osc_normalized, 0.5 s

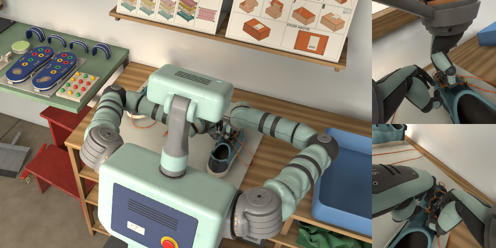R 533 -10 101, -22 19 -96, 98 7 -21, 0, tips 15 31 91, 16 45 91, 5 38 53. L 532 18 105, 22 -34 -91, -97 -3 -23, 6, tips 15 -26 91, 15 -53 92, 5 -37 62. Base. Camera -447 -247 1123, 66 28 -70, 43 -90 5

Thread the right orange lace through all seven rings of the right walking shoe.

[-0.001, 0.008, 0.001, 0.013, 0.003, -0.004, 1.00, 0.000, 0.000, 0.000, 0.000, 0.000, 0.000, 0.000, 0.000, 0.000, 0.007, -0.024, -0.024, 0.005, 0.004, 0.002, 0.91, -0.001, -0.016, 0.000, 0.000, 0.015, 0.001, 0.000, 0.000, 0.000, 0.000, 0.000, 0.000]
